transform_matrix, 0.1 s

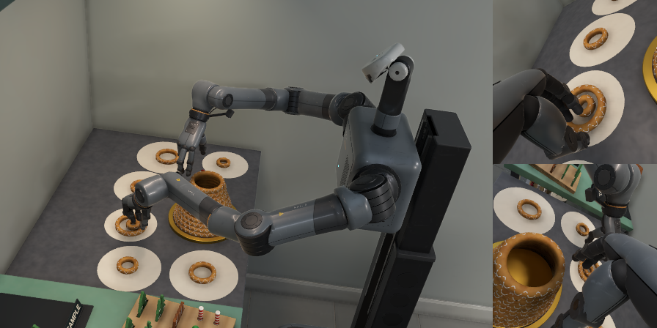R 570 -155 200, -5 -11 -99, 37 92 -12, 95, tips 17 -9 123, 29 102 125, 6 102 124, -13 40 66. L 705 13 65, -1 1 -100, -65 76 2, 25, tips 17 -26 123, 25 -68 125, 6 -67 124, -13 -40 66. Base. Camera 385 1317 1233, 1 -82 -57, -99 -9 11
right matrix: -0.927 0.370 -0.053 0.570 0.374 0.921 -0.112 -0.155 0.007 -0.124 -0.992 0.200; gripper: 0.095; thumb: 0.017 -0.009 0.123; index: 0.029 0.102 0.125; middle: 0.006 0.102 0.124; ring: -0.013 0.040 0.066
left matrix: -0.756 -0.654 -0.015 0.705 -0.654 0.756 0.010 0.013 0.004 0.017 -1.000 0.065; gripper: 0.025; thumb: 0.017 -0.026 0.123; index: 0.025 -0.068 0.125; middle: 0.006 -0.067 0.124; ring: -0.013 -0.040 0.066
base: 0.000 0.000 0.000

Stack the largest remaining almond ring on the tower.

right matrix: -0.862 0.502 -0.063 0.593 0.506 0.858 -0.092 -0.203 0.008 -0.112 -0.994 0.195; gripper: 0.094; index: 0.029 0.101 0.125; ring: -0.013 0.041 0.066
left matrix: -0.757 -0.654 -0.011 0.705 -0.654 0.757 0.009 0.009 0.002 0.014 -1.000 0.047; gripper: 0.026
base: 0.000 0.000 0.001
